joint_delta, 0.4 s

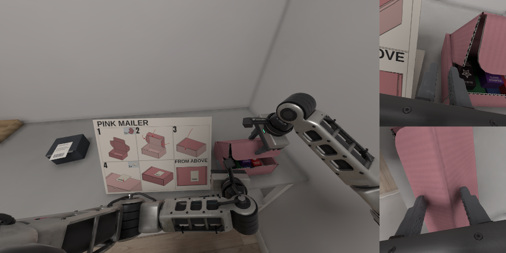R joints 46 36 -42 108 51 -102 -60, 475 -178 169, 26 8 -96, 92 28 27, 53. L joints 25 -3 -77 97 -40 -98 78, 408 -60 108, 88 15 -45, 17 -99 -1, 18. Torso joints 464. Base. Head 10 42. Camera 122 15 544, 73 13 -67, 17 -98 0

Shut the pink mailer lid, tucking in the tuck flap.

R499500499499498503499499 L517526595548670540391500 B500500500 E499500
